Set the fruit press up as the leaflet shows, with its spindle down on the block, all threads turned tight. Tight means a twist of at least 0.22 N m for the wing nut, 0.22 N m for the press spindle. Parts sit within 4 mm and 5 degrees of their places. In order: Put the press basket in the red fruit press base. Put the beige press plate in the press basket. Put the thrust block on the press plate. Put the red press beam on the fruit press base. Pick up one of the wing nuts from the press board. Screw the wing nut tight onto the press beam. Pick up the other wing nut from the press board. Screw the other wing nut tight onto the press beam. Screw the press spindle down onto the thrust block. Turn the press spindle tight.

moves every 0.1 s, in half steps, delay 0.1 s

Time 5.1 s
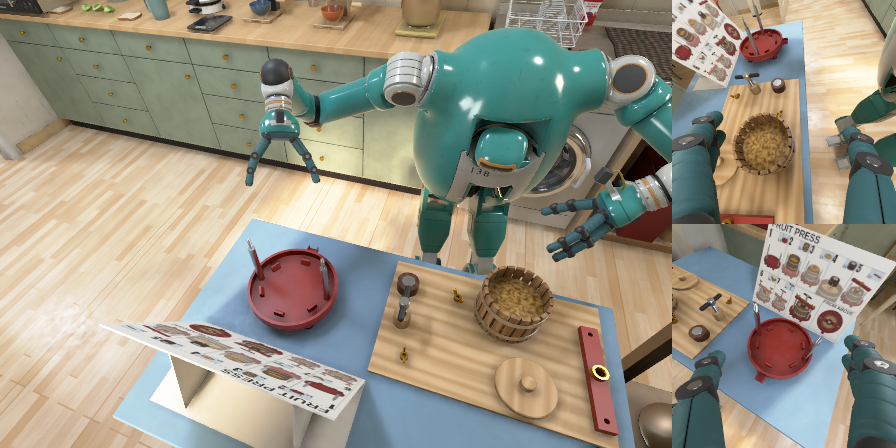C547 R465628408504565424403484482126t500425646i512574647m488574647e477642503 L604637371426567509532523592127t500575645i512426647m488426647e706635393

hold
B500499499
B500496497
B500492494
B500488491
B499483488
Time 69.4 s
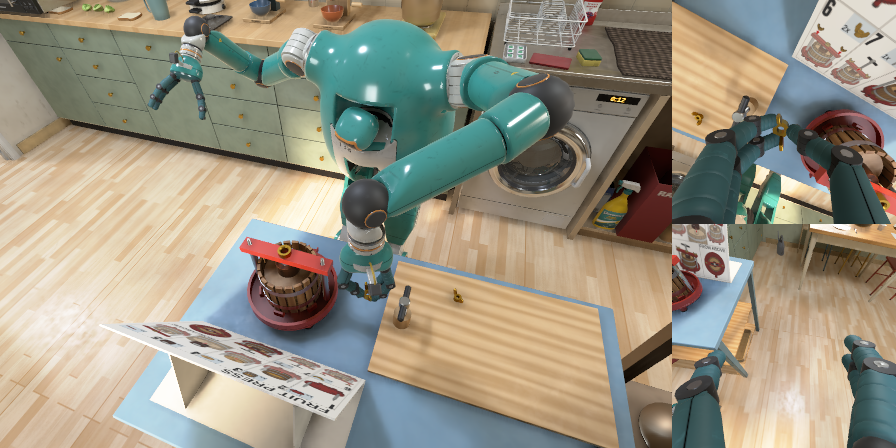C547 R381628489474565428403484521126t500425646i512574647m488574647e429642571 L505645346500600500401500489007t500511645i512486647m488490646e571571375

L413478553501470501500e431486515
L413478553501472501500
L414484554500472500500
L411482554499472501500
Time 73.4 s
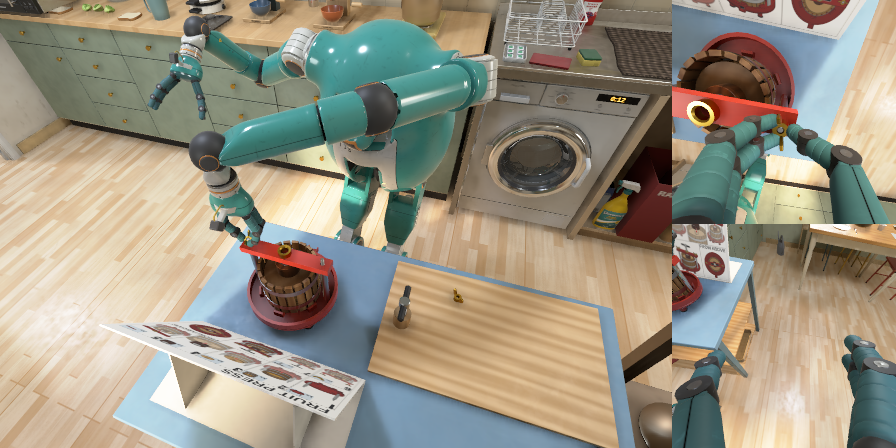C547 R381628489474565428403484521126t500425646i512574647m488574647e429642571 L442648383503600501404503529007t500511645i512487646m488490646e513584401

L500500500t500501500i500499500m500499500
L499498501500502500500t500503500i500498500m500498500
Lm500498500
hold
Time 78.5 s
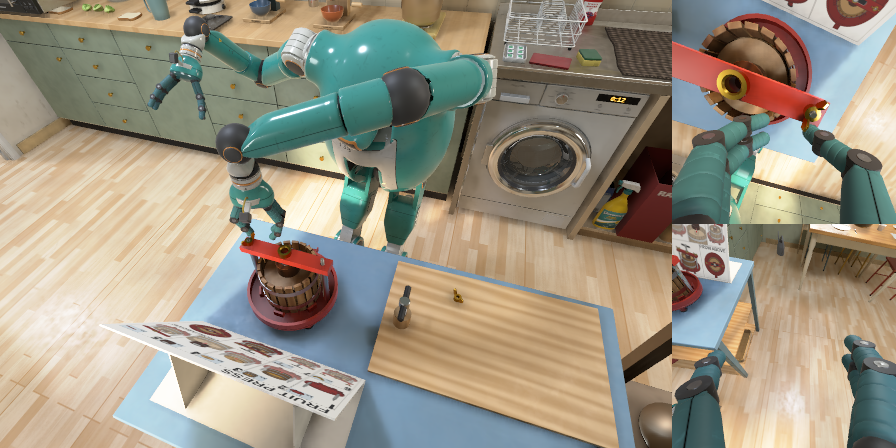C547 R381628489474565428403484521126t500425646i512574647m488574647e429642571 L453647386499600500400499504037t500530646i512476647m488477647e527574391

L490502452t500495499
L469500460500494500500t500496499
L458502486500494500500
L457502514500494500500t500502501
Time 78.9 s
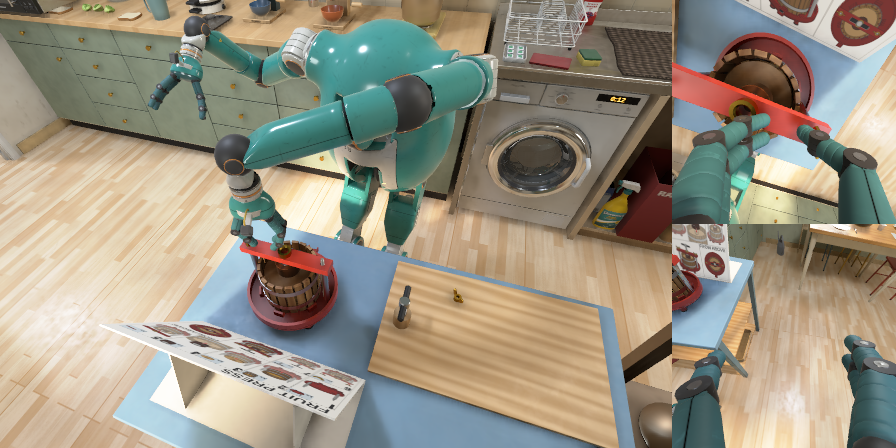C547 R381628489474565428403484521126t500425646i512574647m488574647e429642571 L451648378500600501400500500028t500522644i512477647m488477647e522579393

L470502532499494499500
L484502537499494499500t500499501i500504500m500504500
L487504529t500497501i500505500m500505500
L484508518i500505500m500505500
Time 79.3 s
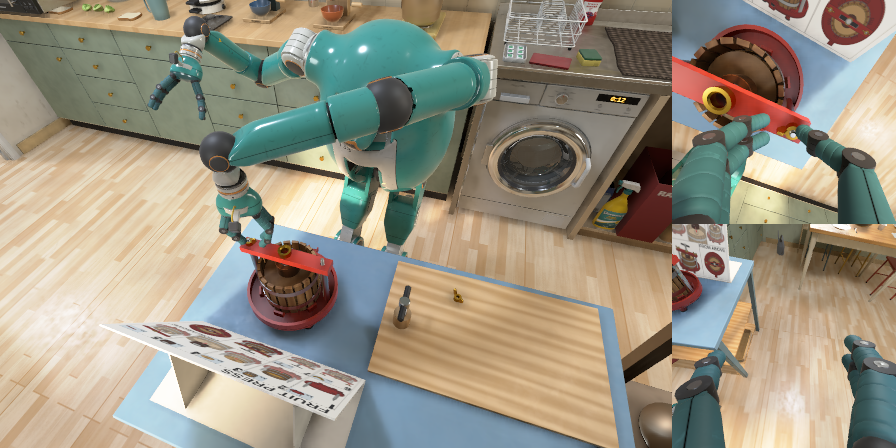C547 R381628489474565428403484521126t500425646i512574647m488574647e429642571 L446648382500600500400500496028t500522645i512477647m488477647e518579396

L489508506t500502501i500505500m500505500
Lt500499500i500501500m500501500
Lt500493497i500504498m500504498
Lt500484494i500509496m500510496
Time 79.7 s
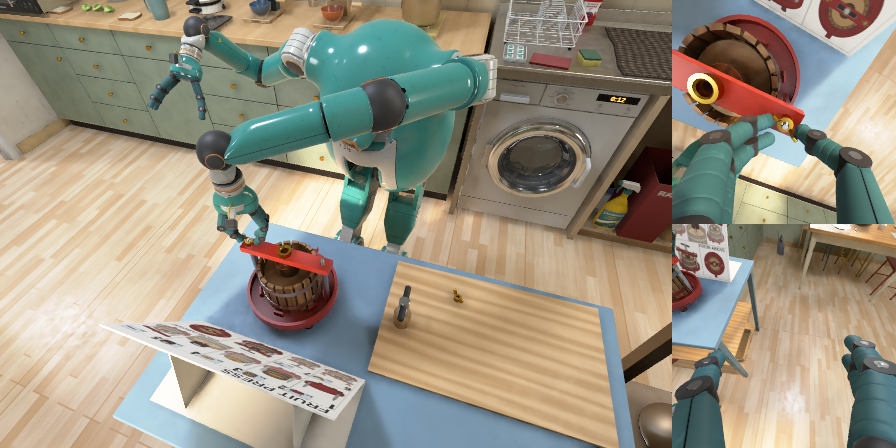C547 R381628489474565428403484521126t500425646i512574647m488574647e429642571 L444649384501600500400501496021t500521646i512483647m488483647e516581398

Lt500477490i500515494m500515494
Lt500479490i500513495m500513495
L503498500500504500500t500483492i500513495
L504500498500524500500t500487494i500513496m500502500
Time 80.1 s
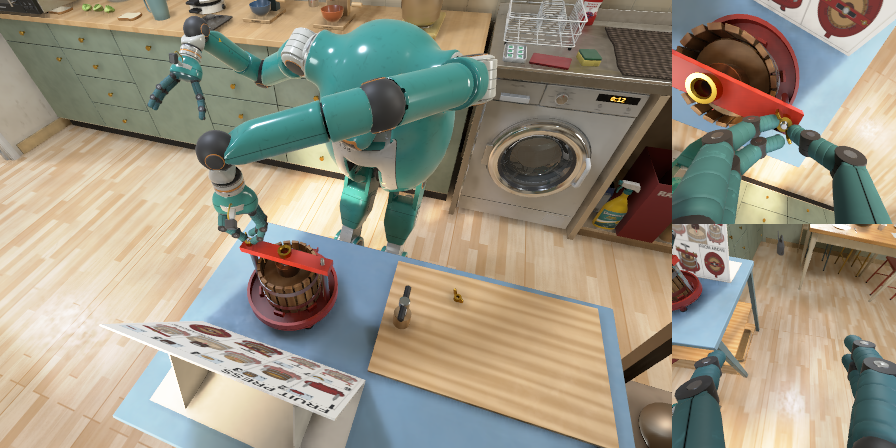C547 R381628489474565428403484521126t500425646i512574647m488574647e429642571 L443649384500600500400500496004t500512643i512487644m488496641e516581398

L504500498501546501500t500490496i500510497m500499501
L506500497501562501500t500492497i500507498m500499501
L504502496500572500500t500494498i500505499m500498501
L504502496500574500500t500498500i500502500m500494503
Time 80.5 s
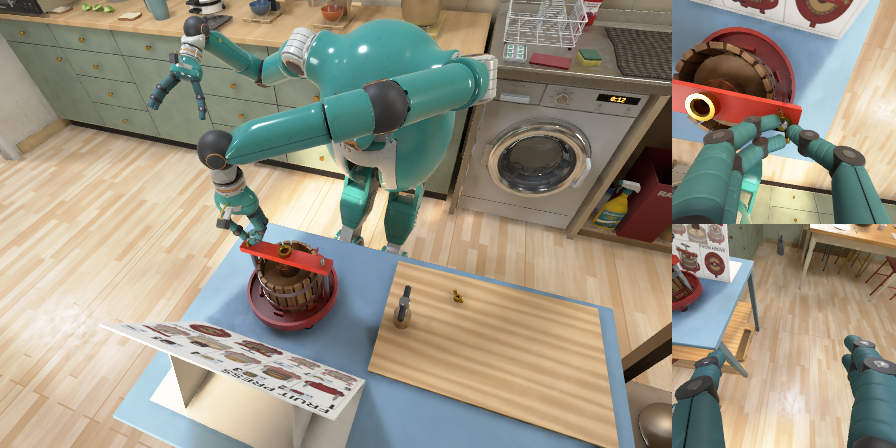C547 R381628489474565428403484521126t500425646i512574647m488574647e429642571 L444648384500600500403500526003t500512643i512488645m488496642e517581397

L504502496500574500500t500500501i500501500m500493503
L503502494500568500500t500499500
L501504496501558501500t500499500m500497501
L501504496501542501500t500500499i500501500m500497501
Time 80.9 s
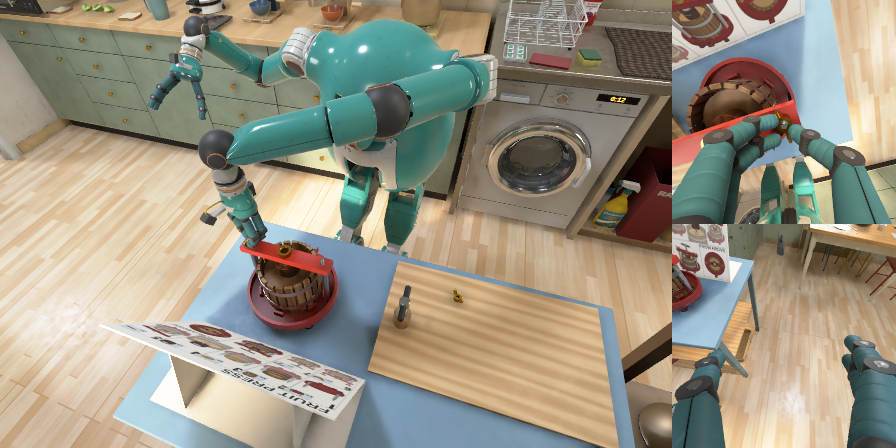C547 R381628489474565428403484521126t500425646i512574647m488574647e429642571 L444648384500600500431500572009t500514645i512486645m488490645e518583396

L501502496500530500500t500501500i500501500
Lm500498501
L500502500500504500500t500498500i500502500m500500501
L500502500t500496499i500503499m500502499
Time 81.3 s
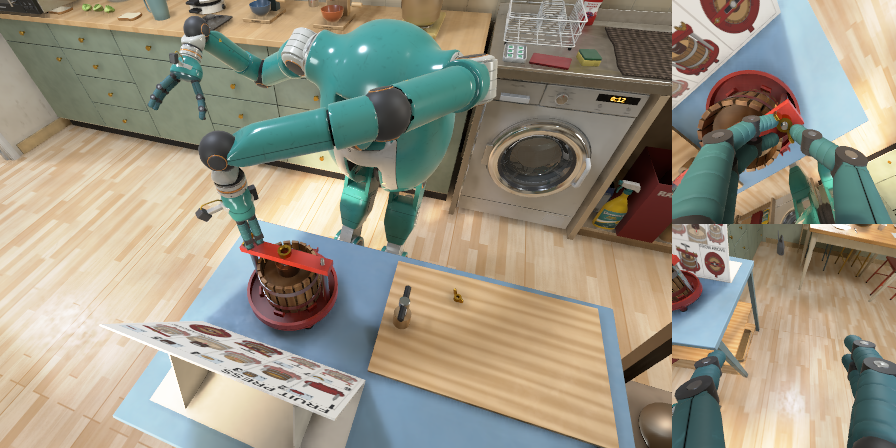C547 R381628489474565428403484521126t500425646i512574647m488574647e429642571 L445649383500600500449500586013t500515645i512486646m488487646e518583395

Lm500502499
L500502500500504500500t500498500i500502500
L500502497500522500500m500499501
L500502497500542500500t500499500
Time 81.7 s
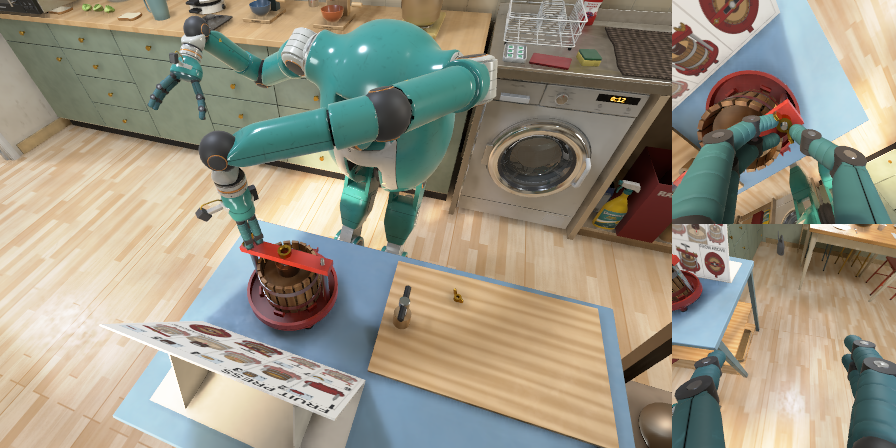C547 R381628489474565428403484521126t500425646i512574647m488574647e429642571 L445649383500600500450500587011t500515645i512486646m488488645e518583395

L500502497500552500500i500501500m500498501
L500502497500550500500
L500502497500532500500t500499500
Li500501500
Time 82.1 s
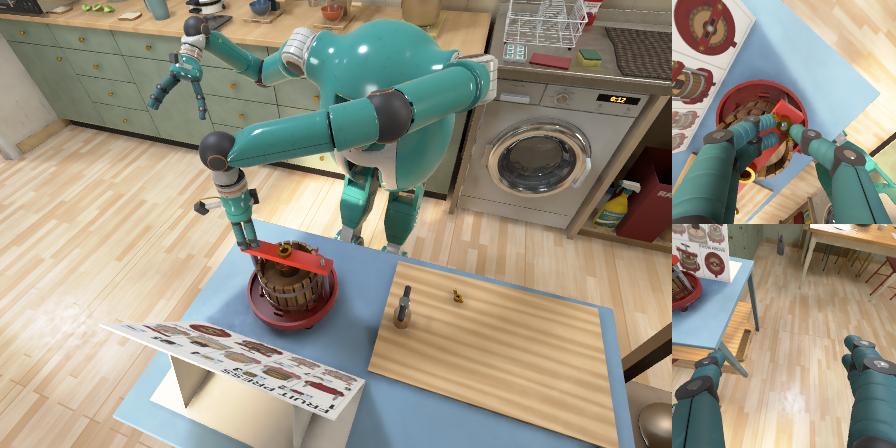C547 R381628489474565428403484521126t500425646i512574647m488574647e429642571 L445649383500600500485500599013t500515645i512485646m488487646e518585395

Lt500500499
Lm500499500
L499502499500504500500i500501500
L500500497500524500500t500499500
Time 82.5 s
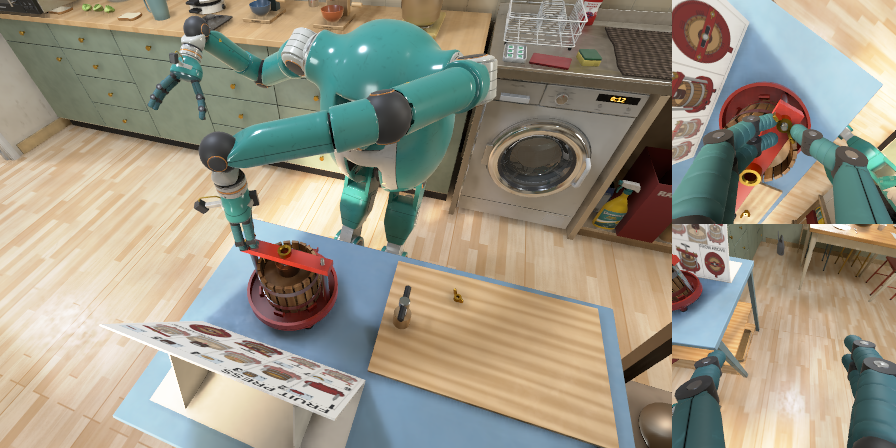C547 R381628489474565428403484521126t500425646i512574647m488574647e429642571 L445649383500600500487500599014t500516645i512485647m488486646e518585395

L500500497500542500500t500497499i500504498m500502499
L500500497500552500500i500504498
L499500499500550500500t500496499
L499500499500530500500
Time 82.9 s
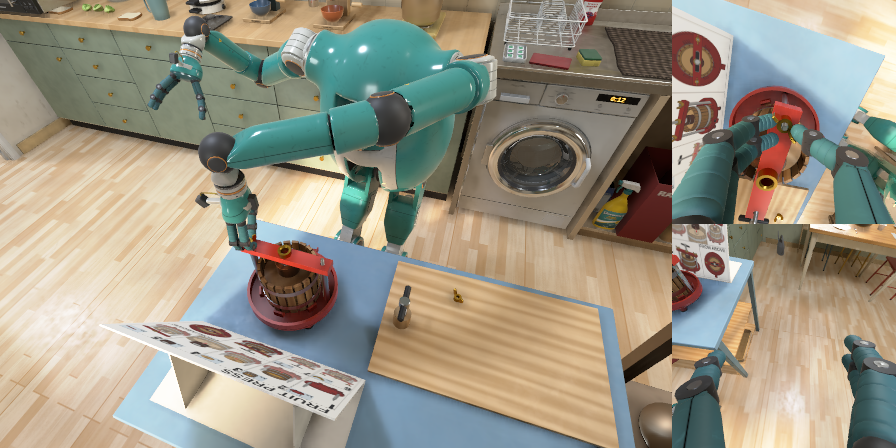C547 R381628489474565428403484521126t500425646i512574647m488574647e429642571 L445649382500600500522500598014t500516645i512484647m488487646e518586395

L499500499500510500500t500495499i500505498m500501500
Li500506498m500502500
Lt500494498
L500500500500504500500t500495498i500505498
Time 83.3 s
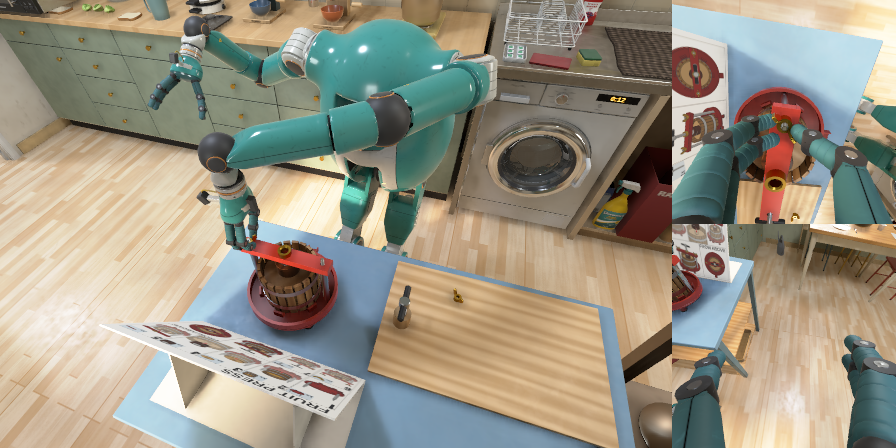C547 R381628489474565428403484521126t500425646i512574647m488574647e429642571 L445649382500600500526500597013t500516645i512484646m488489646e518586395

L499500499500520500500t500496499m500499500
L500500497500534500500t500497499i500504499m500498500
L498500496500542500500t500498499i500503499e499498501
L497502497500540500500
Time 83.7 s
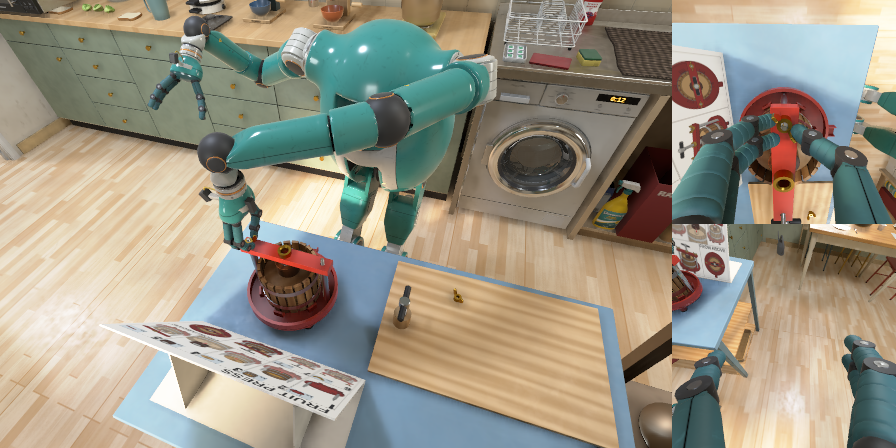C547 R381628489474565428403484521126t500425646i512574647m488574647e429642571 L444649382500600500546500589015t500517646i512484647m488488646e518586395

L499502499500526500500t500496499i500504499
Lt500493498i500506498m500502500
Lt500491497i500508497m500503499
hold
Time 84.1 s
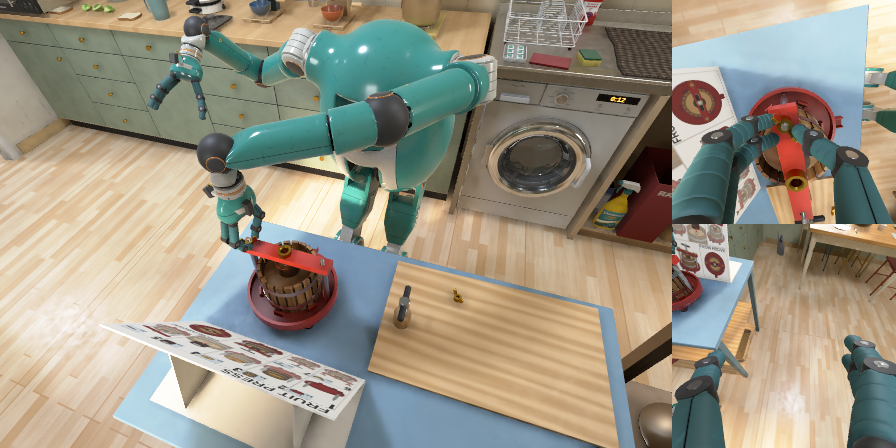C547 R381628489474565428403484521126t500425646i512574647m488574647e429642571 L444649382500600500555500583014t500517646i512483647m488489645e518586395

L499500499500504500500t500493498i500507498m500501500
L499500499500516500500t500494498
L499500499501528501500m500499500
L499502499501522501500t500494498i500506498m500499500
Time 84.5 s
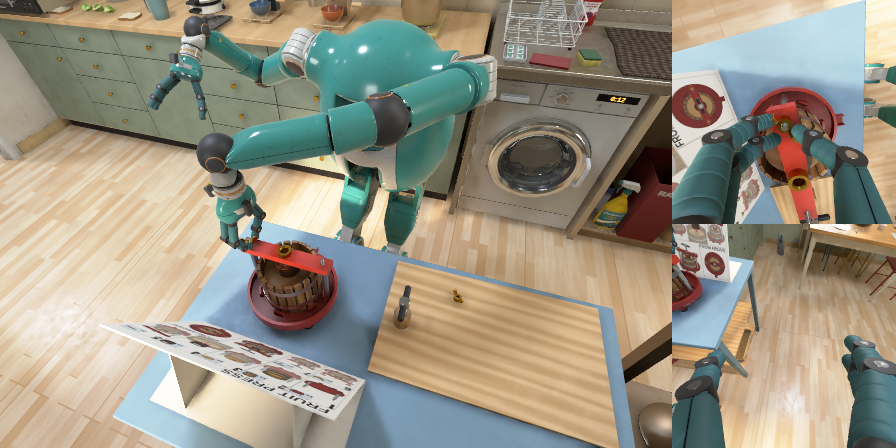C547 R381628489474565428403484521126t500425646i512574647m488574647e429642571 L444649382500600500561500579014t500517646i512483647m488490645e517586395

L499502499500510500500t500495499
Li500506498
hold
L499502499500500500500t500496499i500504499
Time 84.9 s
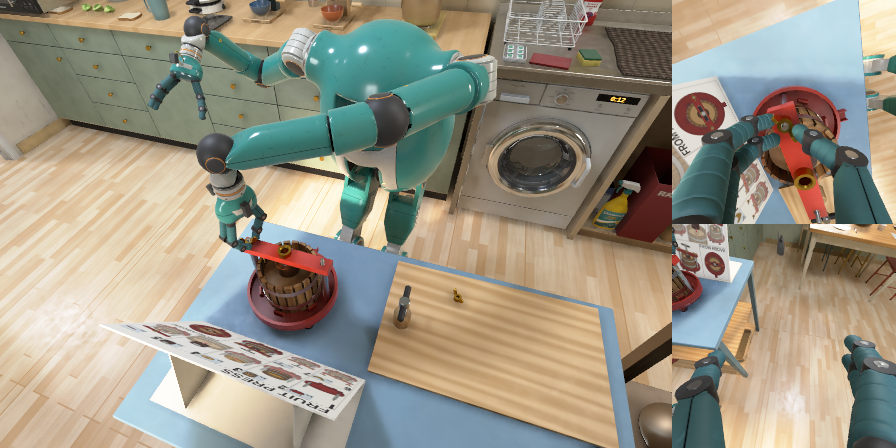C547 R381628489474565428403484521126t500425646i512574647m488574647e429642571 L444649382500600500566500575015t500518646i512483647m488489645e517586395

L499502499500488500500t500499499i500501499
L500502500500476500500t500501500i500499500m500499500
L500502500500480500500t500502500i500497500m500498500
Lt500503500i500496500m500496500
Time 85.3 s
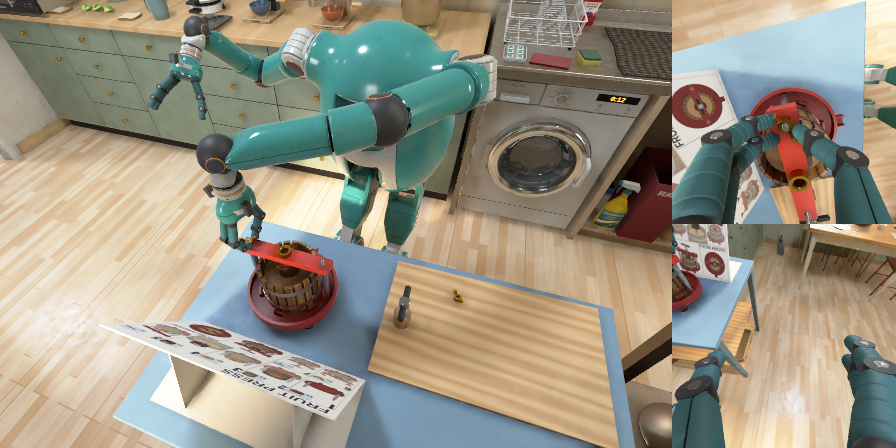C547 R381628489474565428403484521126t500425646i512574647m488574647e429642571 L444649381500600500556500583017t500519646i512482647m488488645e517586395

Lt500503500i500498500
Li500499500m500497500
L500496500t500500499m500497501
L500480500t500499500m500497501
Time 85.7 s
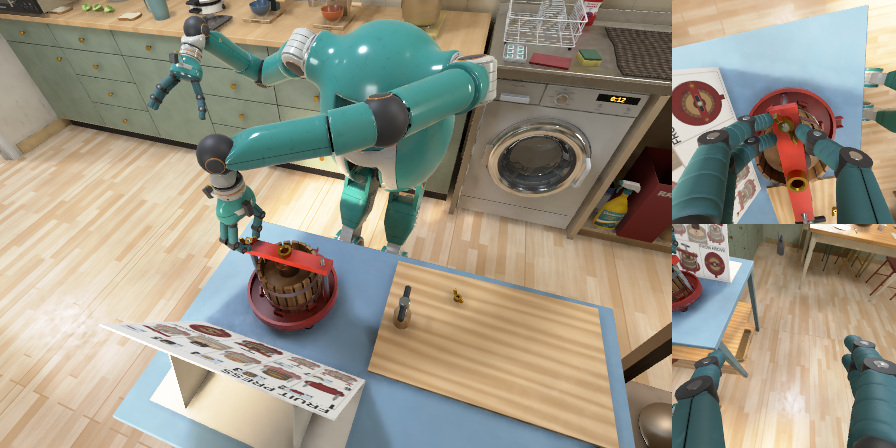C547 R381628489474565428403484521126t500425646i512574647m488574647e429642571 L444649381500600500556500583022t500522646i512480647m488485645e517586395

L500466500t500503500i500496500m500493501
L503464497499498501500t500504500m500493501
L508472491496494502500
L516480482493490504500m500497500
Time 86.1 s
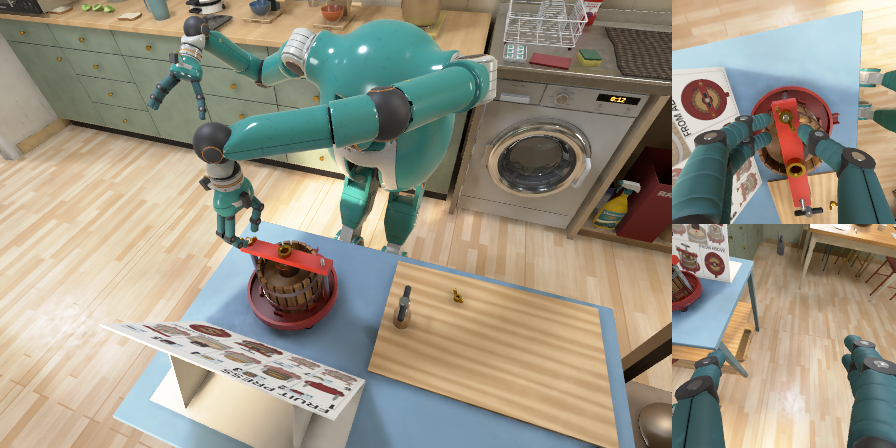C547 R381628489474565428403484521126t500425646i512574647m488574647e429642571 L445642381499600499555501584030t500524646i512477647m488478647e518583395

L525486474488486508500
L531490464485480510500
L538494459482476513500
L542496455482474516500
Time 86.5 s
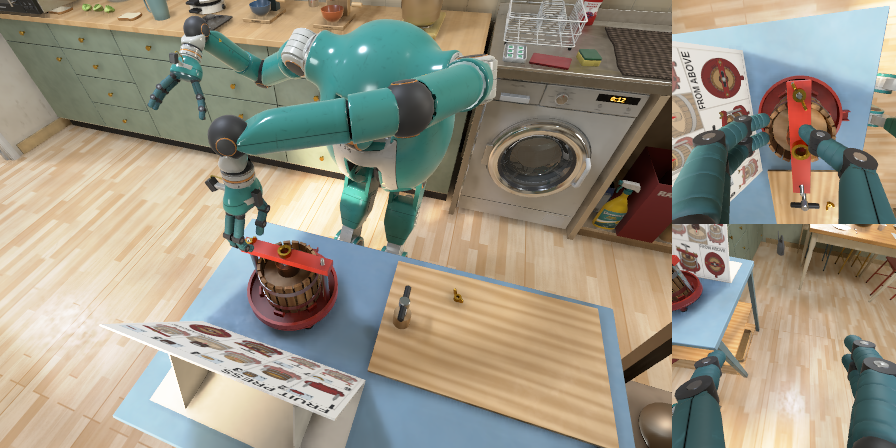C547 R381628489474565428403484521126t500425646i512574647m488574647e429642571 L451639373493599487541515590032t500525646i512476647m488476647e530576387

L544496453482474516500e563468474
L542498452482474516500
L542498452482474519500
L544504453484474520500
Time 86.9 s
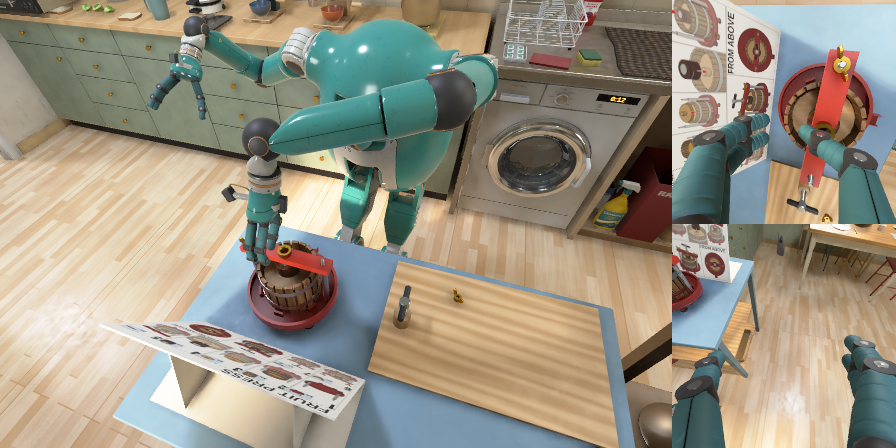C547 R381628489474565428403484521126t500425646i512574647m488574647e429642571 L460639362484594471520532593032t500525646i512476647m488476647e543571382

L544502453484476520500
L544502453485476522500
L544502453485476522500
L544502453485476525500
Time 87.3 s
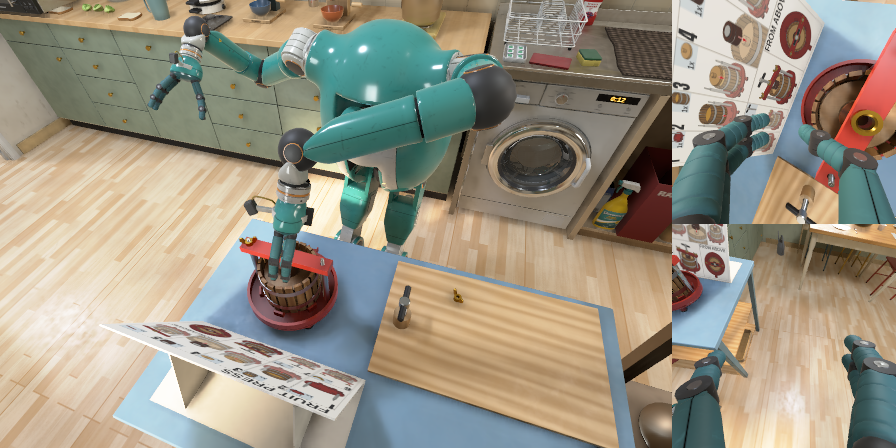C547 R381628489474565428403484521126t500425646i512574647m488574647e429642571 L469639353476588459499542591032t500525646i512476647m488476647e553569379

L544504453487476526500
L545504455488476524500
L548504457490476526500e555506491
L550504462494476527500e559508492
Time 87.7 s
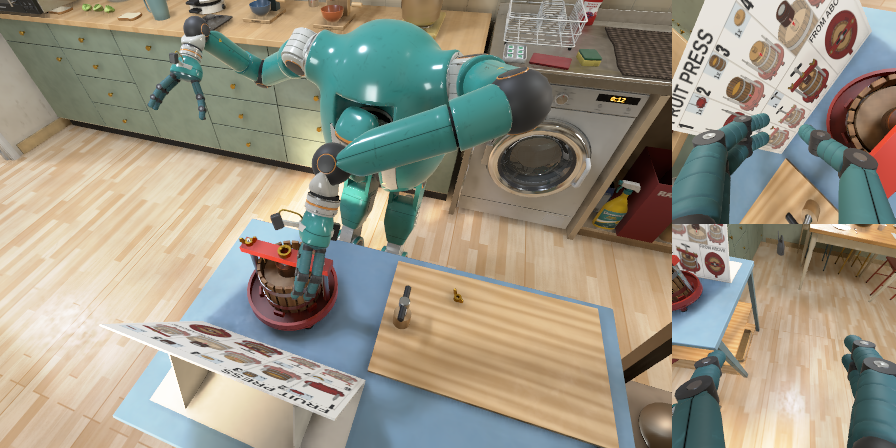C547 R381628489474565428403484521126t500425646i512574647m488574647e429642571 L478639342469578445475549584032t500525646i512476647m488476647e565570377

L553506464497476527500e559518492
L555506467497476527500e562520495
L558508473500476527500e565520498
L562510478505474527500e565520501
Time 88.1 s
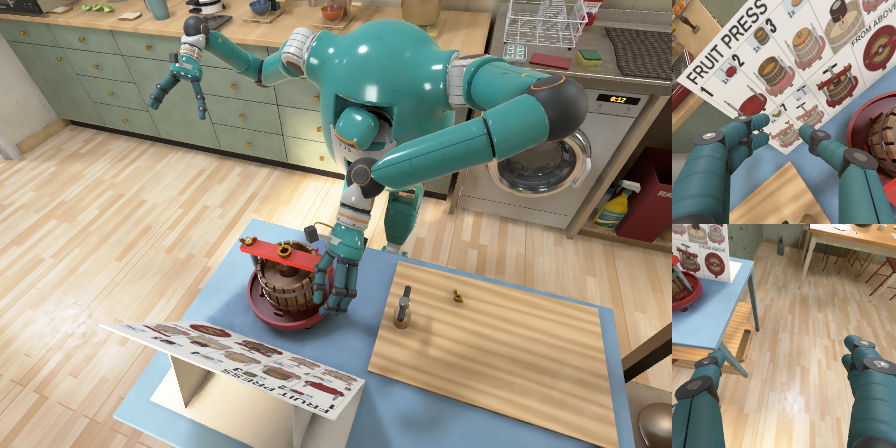C547 R381628489474565428403484521126t500425646i512574647m488574647e429642571 L490640335464569437450543575032t500525646i512476647m488476647e579573375

L562508484509474525500e564516505
L562506489512476525500
L562510495515476522500
L564510502518474519500
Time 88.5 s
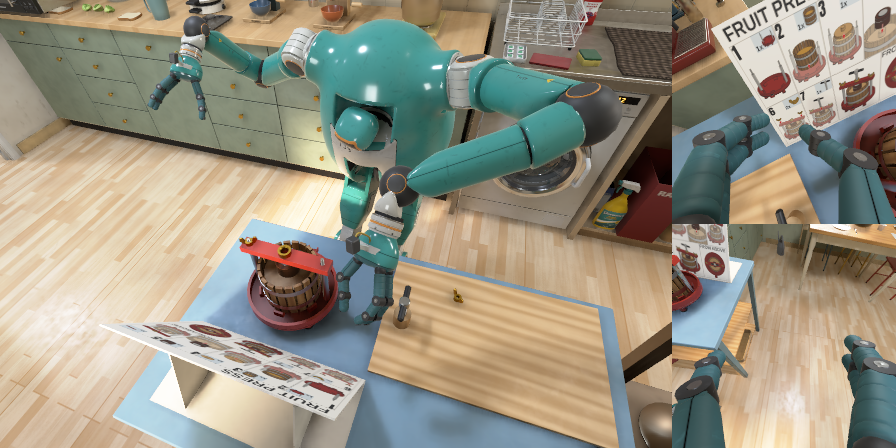C547 R381628489474565428403484521126t500425646i512574647m488574647e429642571 L505642331463567436428523565032t500525646i512476647m488476647e596577377

L563510509520474516500
L561510513522476515500
L560512518524476512500
L559510522527476509500
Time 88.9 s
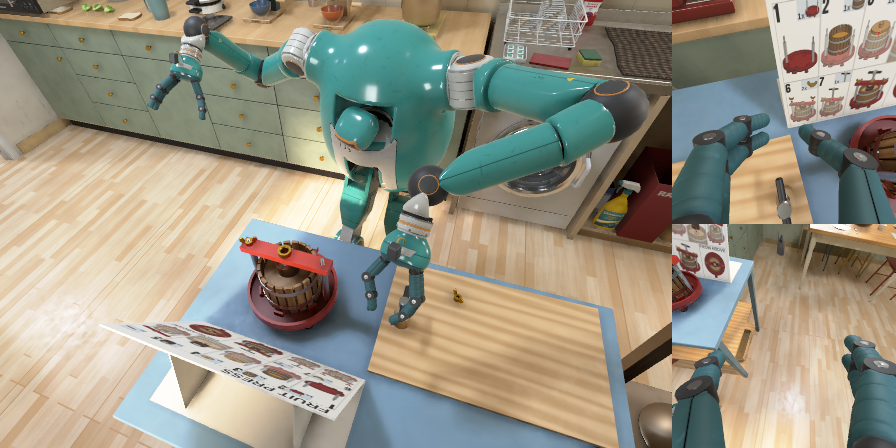C547 R381628489474565428403484521126t500425646i512574647m488574647e429642571 L517644334466572440417507555032t500525646i512476647m488476647e605578380

L558510526529476508500
L555510532528476505500
L554510534528476502500e529488522
L552510535527476500500
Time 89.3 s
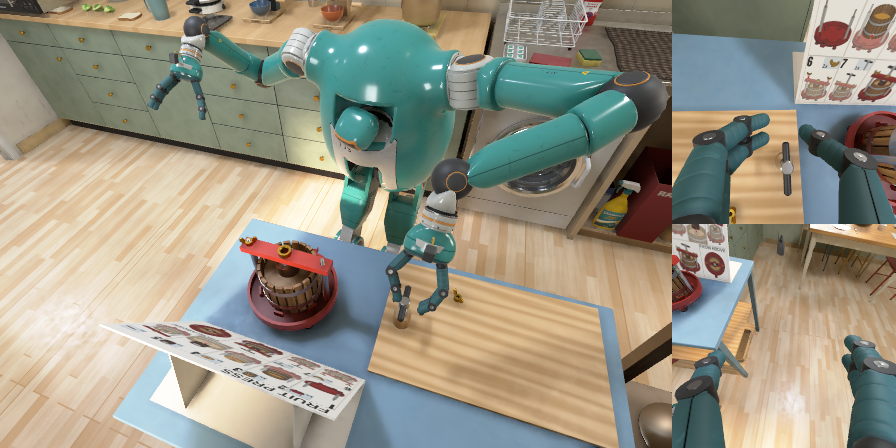C547 R381628489474565428403484521126t500425646i512574647m488574647e429642571 L532647341473584452407491536032t500525646i512476647m488476647e616576386

L552512535528476499500
L552514535528476499500
L552516535527476498500
L551520536527476495500
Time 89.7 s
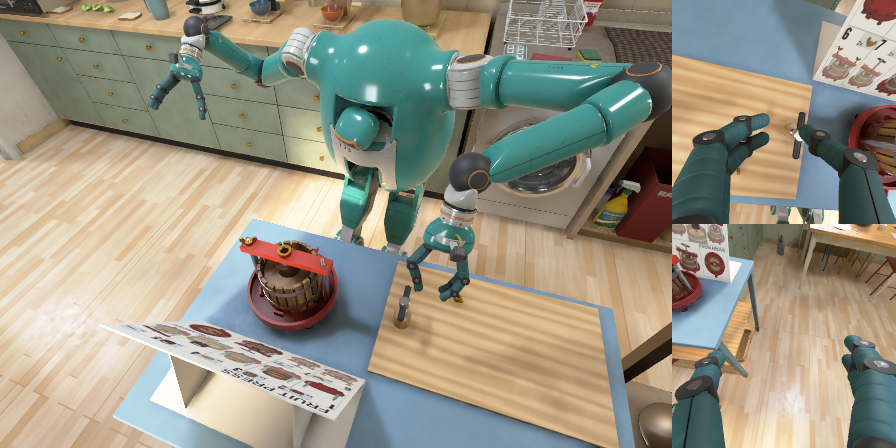C547 R381628489474565428403484521126t500425646i512574647m488574647e429642571 L543650349481592466402486516032t500525646i512476647m488476647e623576391

L551522536527474495500
L552526535527472495500
L552532535527474492500
L551540534525474491500
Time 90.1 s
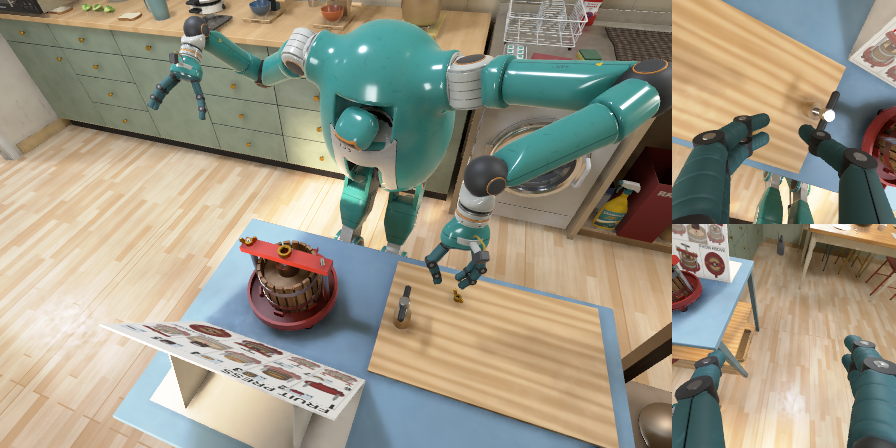C547 R381628489474565428403484521126t500425646i512574647m488574647e429642571 L555657358490598482401489494032t500525646i512476647m488476647e627577394

L549548535522474491500
L545558531519476491500
L538564527517480491500
L525562518511486494500e491512489
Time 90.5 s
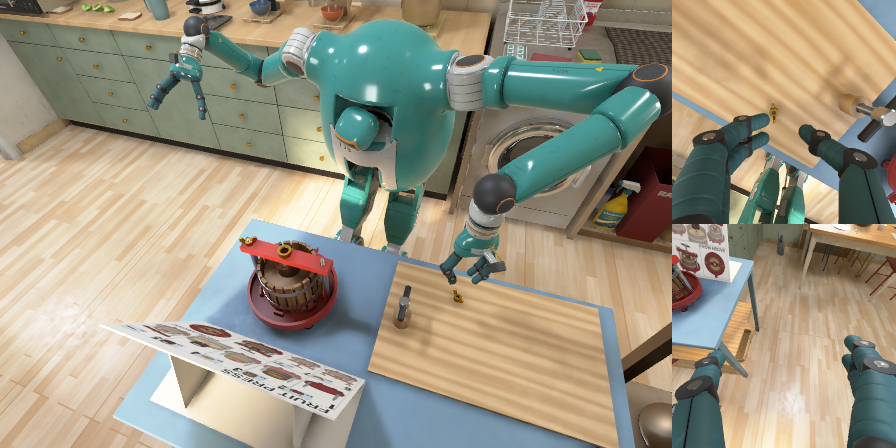C547 R381628489474565428403484521126t500425646i512574647m488574647e429642571 L564667364498600495403497477032t500525646i512476647m488476647e628579395

L515556511506492497500e488508486
L507546504
L503534503503498500500
L501520501
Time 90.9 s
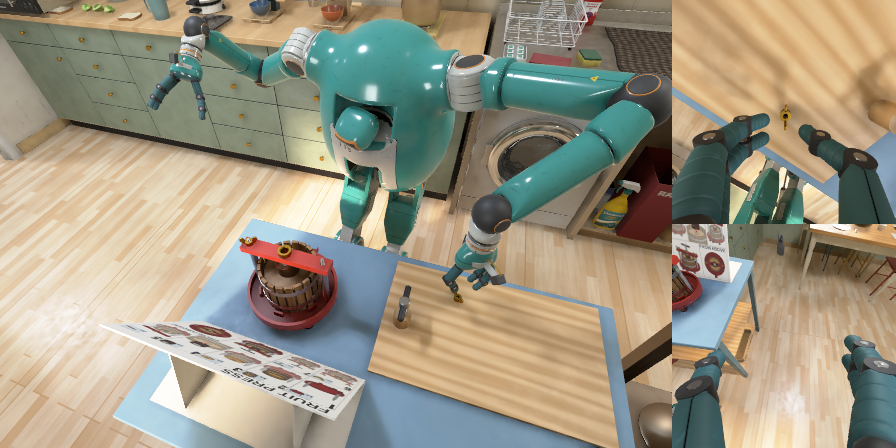C547 R381628489474565428403484521126t500425646i512574647m488574647e429642571 L567679366500600500404500471032t500525646i512476647m488476647e625582391

L500506500500500500500
hold
hold
hold
L496516502500498500500t500499500i500501500m500501500
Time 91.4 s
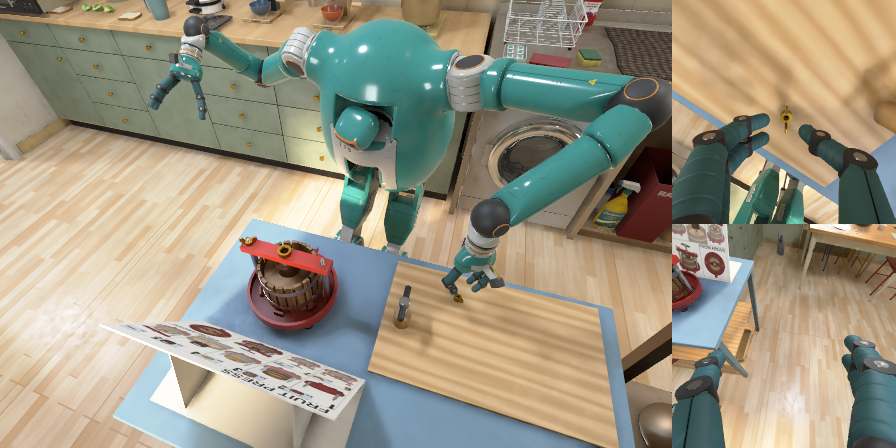C547 R381628489474565428403484521126t500425646i512574647m488574647e429642571 L567680366500600500404500471032t500525646i512476647m488476647e625582391

L492532503500496500500t500495499i500504499m500503499
L493540502t500496500i500504500m500503500
L496538502t500497499i500503499
L499532501t500493498i500506499m500506499
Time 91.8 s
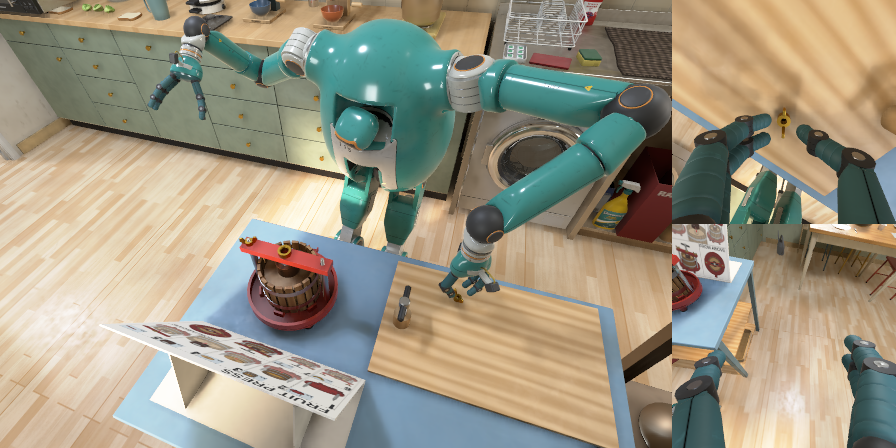C547 R381628489474565428403484521126t500425646i512574647m488574647e429642571 L565687367500600500405500469026t500521645i512479646m488478646e622585388

L500522500t500499500i500501500m500501500
L500512500t500496499i500503499m500503499
Lt500502502i500499501m500500501
Lt500502501
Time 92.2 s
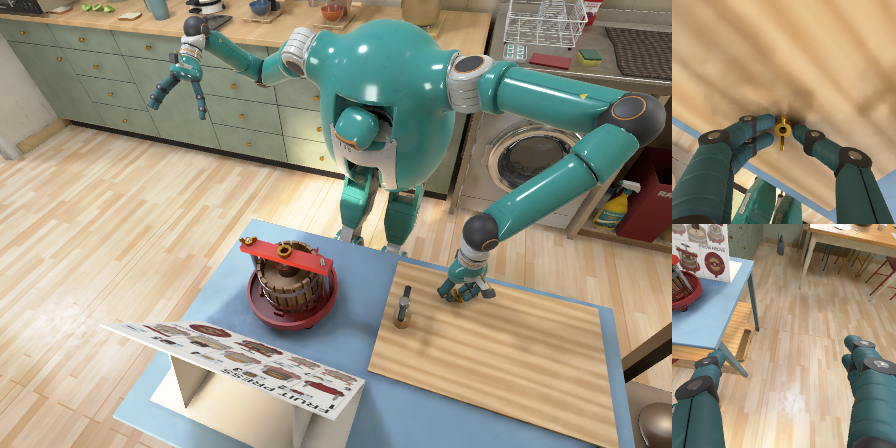C547 R381628489474565428403484521126t500425646i512574647m488574647e429642571 L565691367500600500405500469020t500518644i512482646m488481646e621587387

hold
L500500500t500497500i500503500m500503500
Li500505500m500505500
Lt500496500m500505500
Lt500496500i500505500m500505500
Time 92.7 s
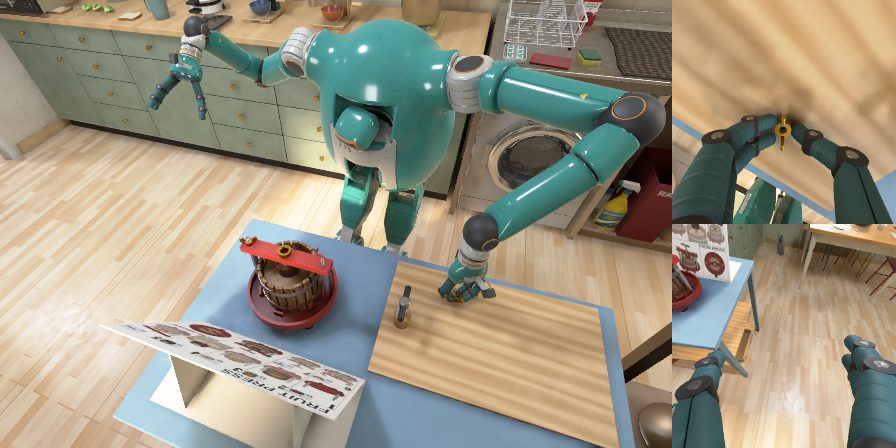C547 R381628489474565428403484521126t500425646i512574647m488574647e429642571 L565691367500600500405500469015t500516645i512485647m488485647e621587387

Lt500496500i500505500m500505500
Lt500501500i500501500m500505500
Lm500506500
Lm500506500
